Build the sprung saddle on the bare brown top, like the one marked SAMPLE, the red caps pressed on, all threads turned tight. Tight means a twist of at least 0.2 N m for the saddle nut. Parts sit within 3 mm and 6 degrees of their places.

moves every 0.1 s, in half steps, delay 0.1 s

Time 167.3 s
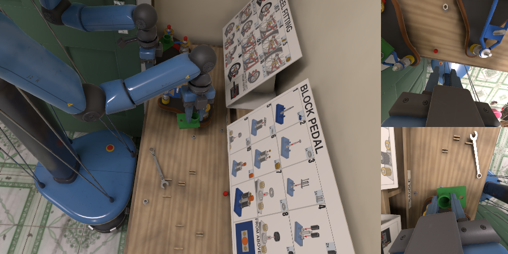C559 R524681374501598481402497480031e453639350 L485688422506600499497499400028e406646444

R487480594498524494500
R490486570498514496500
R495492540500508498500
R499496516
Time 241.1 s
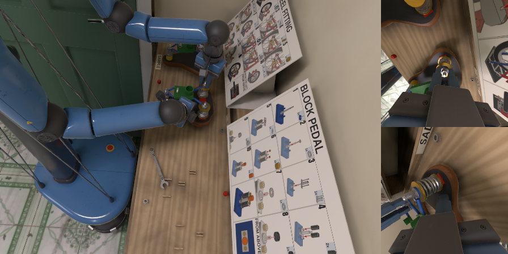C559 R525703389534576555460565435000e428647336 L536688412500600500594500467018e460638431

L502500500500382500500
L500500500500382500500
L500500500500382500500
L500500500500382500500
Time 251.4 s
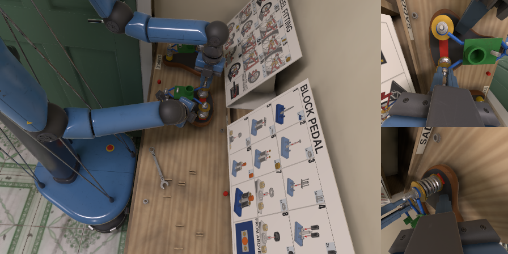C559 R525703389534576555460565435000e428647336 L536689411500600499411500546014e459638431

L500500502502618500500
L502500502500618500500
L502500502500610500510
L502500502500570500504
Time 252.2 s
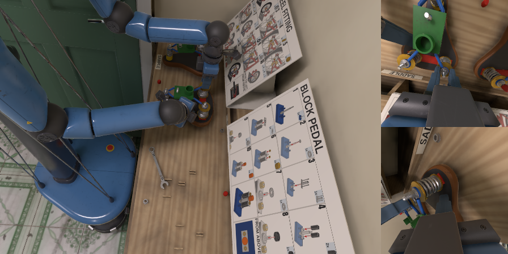C559 R525703389534576555460565435000e428647336 L536689412500600499500501600018e460638431

hold
hold
L500500500502452500500
L500500500502404500500
L500500500500386500500
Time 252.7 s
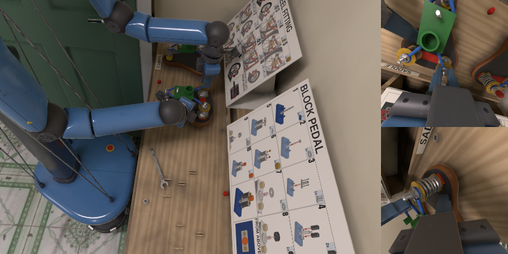C559 R525703389534576555460565435000e428647336 L536689412500600500465500594018e460638431

L500500500500384500500
L500500500500382500500
L500500500500382500500
L502500500500384500500
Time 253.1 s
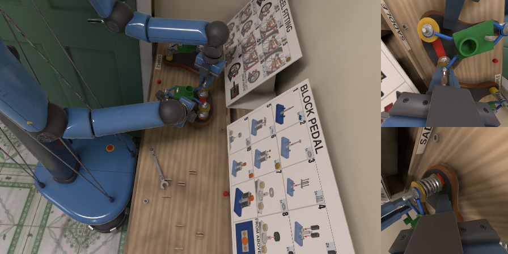C559 R525703389534576555460565435000e428647336 L536689412500600500405500532018e459638431

L502500500500384500500
L500500500500384500500
L500500500500384500500
L500500500500384500500
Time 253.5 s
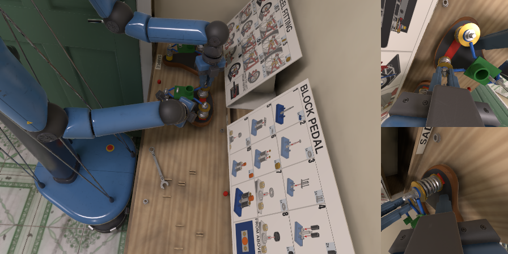C559 R525703389534576555460565435000e428647336 L536689412500600500414500448018e459638431

L500500500500382500500
L500500500500382500500
L502500500500384500500
L502500500500384500500
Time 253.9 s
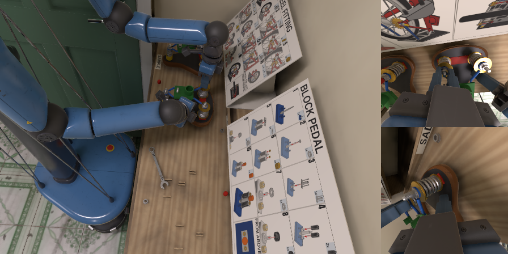C559 R525703389534576555460565435000e428647336 L536689412500600500486500401018e459638431

L500500500500384500500
L500500500498384500500
L500500500498384500500
L500500500500384500500
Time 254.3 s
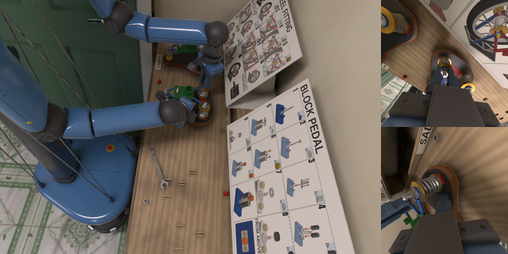C559 R525703389534576555460565435000e428647336 L536689412500600500567500426018e459638431

L500500500500384502500
L502500500500384500500
L502500500500382500500
L500502500500382500500
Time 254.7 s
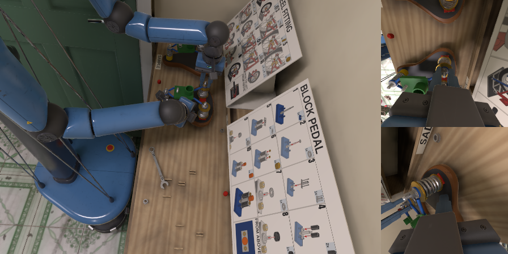C559 R525703389534576555460565435000e428647336 L536689412500600500600500505018e460638431

L500500500500384500500
L500500500500384500500
L500500500500392500482
L500500500500432500500
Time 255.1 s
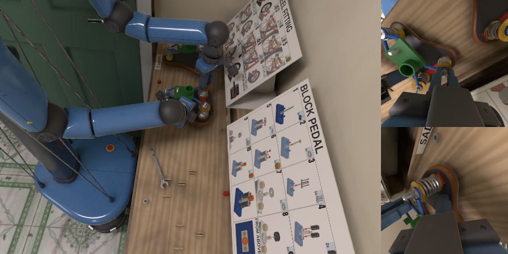C559 R525703389534576555460565435000e428647336 L536689412500600500562500578018e459638431

L502500500500476500500
hold
L502500500500500500500
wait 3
L502500500500546500500
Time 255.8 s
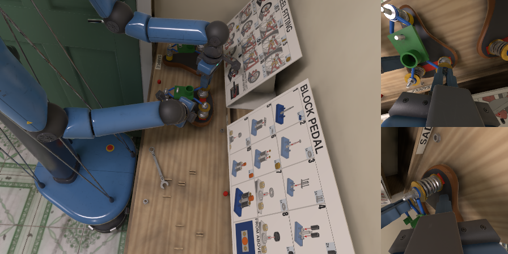C559 R525703389535576555460565435000e428647336 L536689412500600500553500585012e459638431

L502500500500592500500
L502500500500610500500
L502500500500610500500
L500500500500610500500
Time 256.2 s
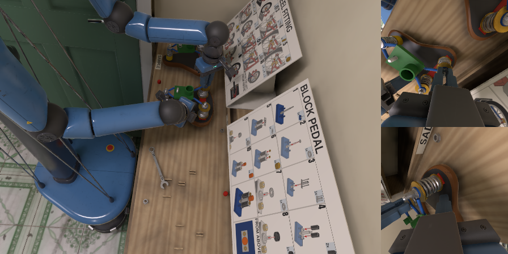C559 R525703389534576555460565435000e428647336 L536689412500600500594500535012e460638431

L500500500500610500500
L500500500500612500500
L500500500500612500500
L500500500500612500500
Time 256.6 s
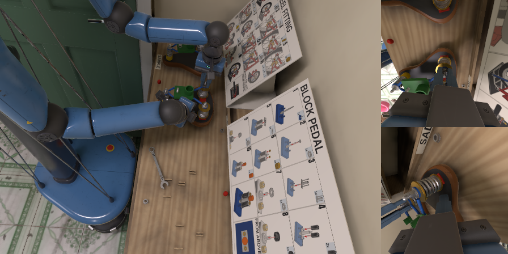C559 R525703389534576555460565435000e428647336 L537689412500600500589500454012e460638431

L500500500500610500500
L500500500500610500500
L500500500500612500500
L500500500500612500500
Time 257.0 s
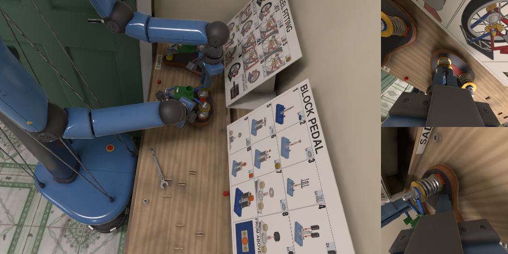C559 R525703389534576555460565435000e428647336 L537689412500600500525500403012e460638431

L500500500500604500500
L498500502500566500500
hold
hold
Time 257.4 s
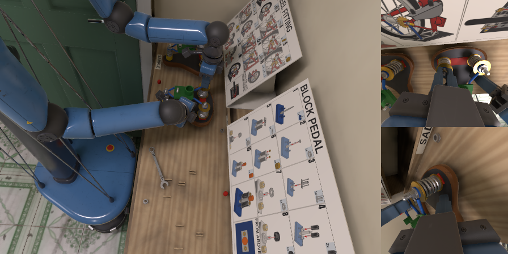C559 R525703389534576555460565435000e428647336 L537689411500600499467500406012e459638431

hold
L500500502500542502500
L500500502500584502500
L500500502500600500500
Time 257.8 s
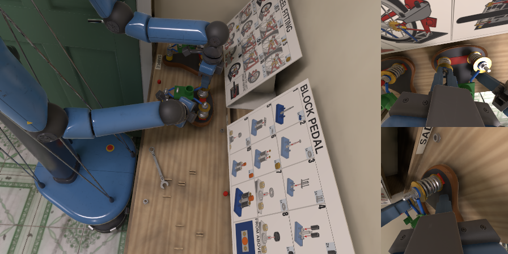C559 R525703389534576555460565435000e428647336 L537689411500600499447499415012e460638431

L500500502502594500500
L500500502502560500500
hold
hold
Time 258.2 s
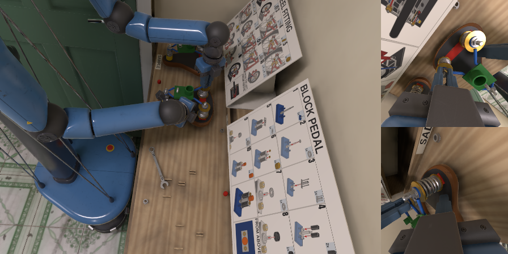C559 R525703389534576555460565435000e428647336 L537689411500600500411500453012e460638431

L500500502500502500500
L500500502500508500500
L500500502500544500500
L500500502500580500500
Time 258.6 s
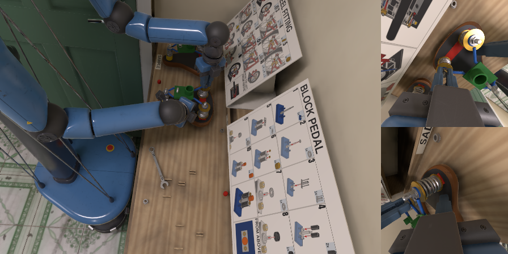C559 R525703389534576555460565435000e428647336 L536689411500600500409500459012e460638431

L500500502500598500500
L500500502500594500500
L500500502500560500500
L500500500500524500500
